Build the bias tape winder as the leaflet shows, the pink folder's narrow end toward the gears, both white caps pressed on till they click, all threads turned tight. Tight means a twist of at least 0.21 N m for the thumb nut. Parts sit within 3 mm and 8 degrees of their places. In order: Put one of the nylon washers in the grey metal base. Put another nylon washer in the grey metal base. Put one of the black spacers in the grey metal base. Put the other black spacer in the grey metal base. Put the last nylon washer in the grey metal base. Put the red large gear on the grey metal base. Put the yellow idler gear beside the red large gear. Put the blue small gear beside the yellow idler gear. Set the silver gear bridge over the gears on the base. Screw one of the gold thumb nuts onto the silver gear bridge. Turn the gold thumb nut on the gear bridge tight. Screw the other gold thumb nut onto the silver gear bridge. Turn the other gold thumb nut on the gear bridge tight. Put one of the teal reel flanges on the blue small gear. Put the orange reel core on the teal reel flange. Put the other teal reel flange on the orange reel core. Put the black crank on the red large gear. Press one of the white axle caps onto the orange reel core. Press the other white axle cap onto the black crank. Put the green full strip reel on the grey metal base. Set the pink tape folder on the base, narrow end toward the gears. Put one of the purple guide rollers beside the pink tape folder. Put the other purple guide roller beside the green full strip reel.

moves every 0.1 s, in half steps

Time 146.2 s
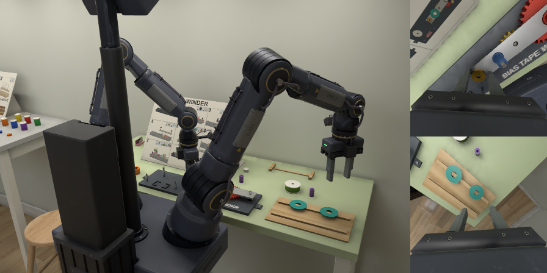C522 R596631487500600500596500528050e532542453 L481656540500600500535500406038e426541537

L497500499500388500500
L497498499500390500500
L497498499500390500500
L497498499502390499500
L497500499502392499500
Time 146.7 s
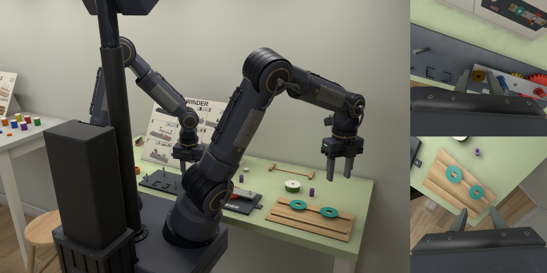C522 R596631487500600500596500528050e532542453 L481656540500600500599500484038e430539528

L497500499499388498500
L497498499499390498500
L497498499500388500500
L497500499500398500462
L498500501500438500500
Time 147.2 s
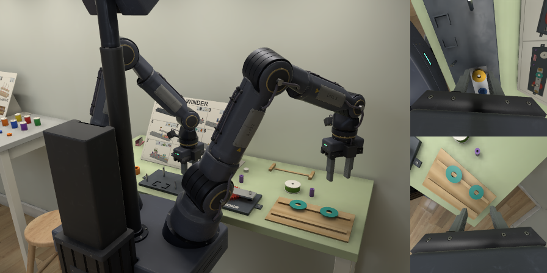C522 R596631487500600500596500528050e532542453 L481656540500600500564500577038e434538518

L497500499500478500500
hold
hold
hold
L497498499500508500500
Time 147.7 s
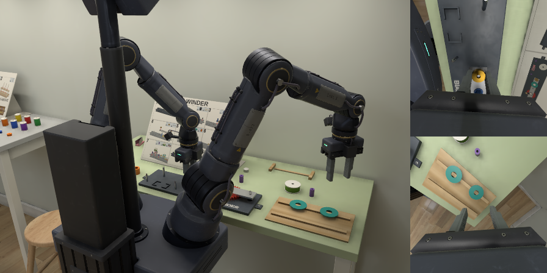C522 R596631487500600500596500528050e532542453 L481657540500600500556500583027e435538518

L497498499500548500500
L497498499500590500500
L497498499500608500500
L497498499500610500500
L497498499500612500500
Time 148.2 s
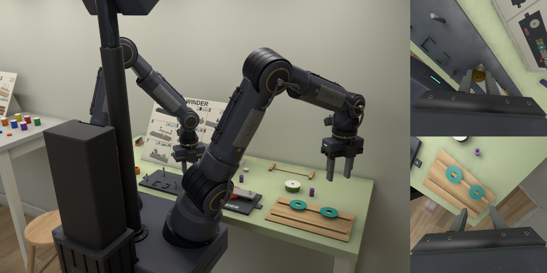C522 R596631487500600500596500528050e532542453 L481657540500600500598500521027e431539525

L497498499500612500500
L497498499500610500500
L497498499500610500500
L497498499500610500500
L499498498500610500500
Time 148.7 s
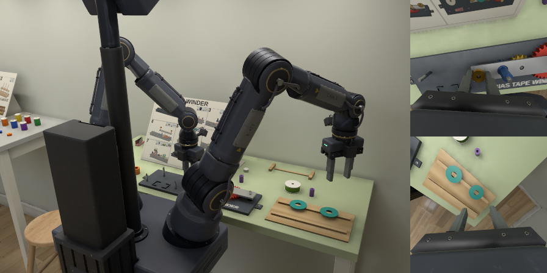C522 R596631487500600500596500528050e532542453 L480657540500600500574500432027e427540534

L499498498500612500500
L499498498500612500500
L499498498500610500500
L499498498500612500500
L499498498500610500500
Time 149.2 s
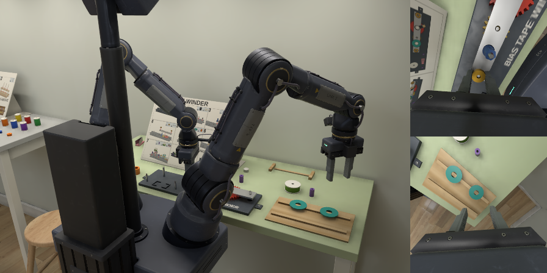C522 R596631487500600500596500528050e532542453 L480657540500600500466500406027e424543543

L499498498500610500500
L499498498500612500500
L498500496500610500500
L498500496500614500500
L498500496500612500500
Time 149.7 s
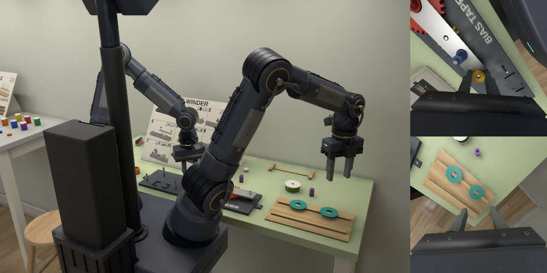C522 R596631487500600500596500528050e532542453 L481657540500600500402500482027e422547551

L496500497500612500500
L496500497500612500500
L496500497500610500500
L496500497500610500500
L496500497500612500500
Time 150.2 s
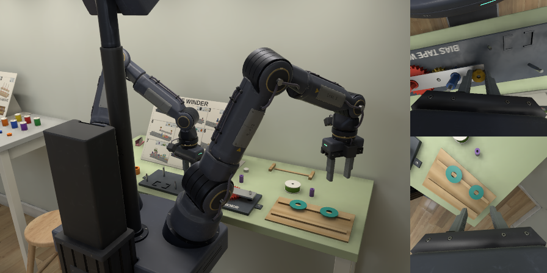C522 R596631487500600500596500528050e532542453 L481657540500600500436500577027e419553560

L496500497500602500500e494530535
L496500497500564500500
L496498497500524500500
hold
hold
L496498497500500500511
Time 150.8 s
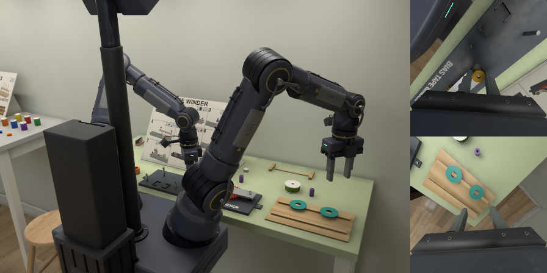C522 R596631487500600500596500528050e532541453 L481657540500600500481500598027e418557564

hold
hold
hold
L497500499500490500500
L498500501500452500500
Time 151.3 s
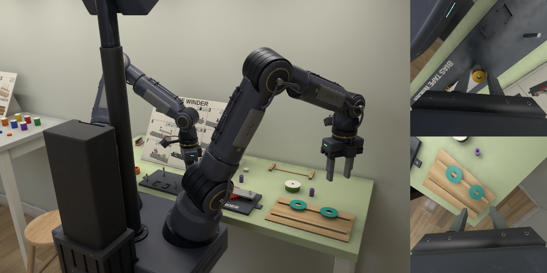C522 R596631487500600500596500528050e532541453 L480657540500600500474500597038e418557564

L498500501500412500500
L499498498500392500500
L499498498500386500500
L497500499500390500500
L497500499500390500500
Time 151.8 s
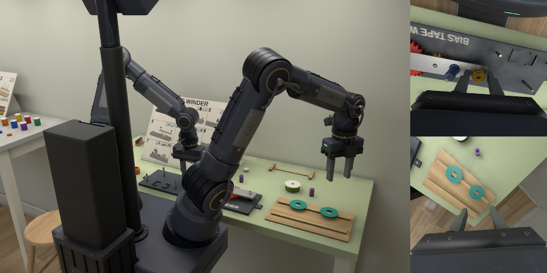C522 R596631487500600500596500528050e532541453 L481657540500600500404500529038e420551556

L497498499500390500500
L497498499500388500500
L497498499500388500500
L497498499500390500500
L498498501500388500500
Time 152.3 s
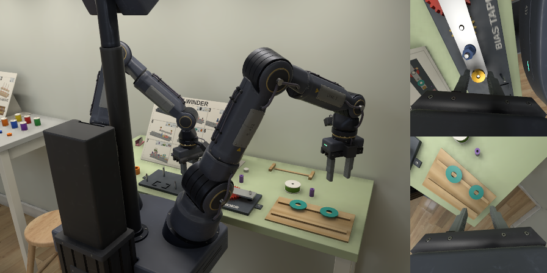C522 R596631487500600500596500528050e532541453 L480657540500600500428500431038e423546548

L499500498500390500500
L499500498500388500500
L497498499500388500500
L497498499500390500500
L497498499500388500500
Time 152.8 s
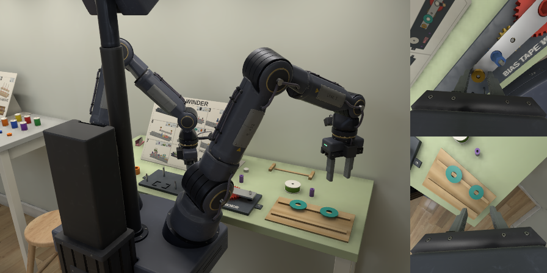C522 R596631487500600500596500528050e532541453 L481657540500600500515500401038e426542540

L497498499500390500500
L497500499500390500500
L497500499500388500500
L497500499500390500500
L497498499500390500500
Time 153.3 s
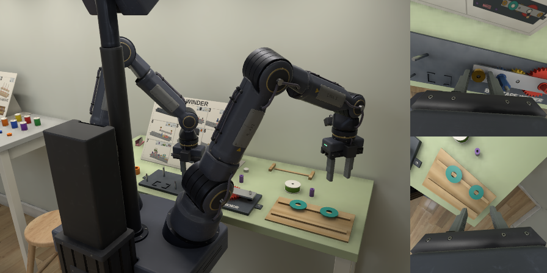C522 R596631487500600500596500528050e532541453 L481657540500600500597500474038e429540531

L497498499500390500500
L497498499500390500500
L497500499500388500500
L497500499502390499500
L497500499502398499462
